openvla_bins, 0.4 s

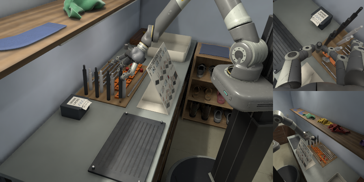R -82 -90 1281, -62 77 16, -44 -50 74, 17, tips 0 -21 176, 30 108 170, 0 19 177, -30 108 170. Base. Camera 820, 5 -84 -54

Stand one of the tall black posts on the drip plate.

128 125 126 128 128 128 4 128 128 128 128 124 130 128 128 128 128 124 130 128 128 128
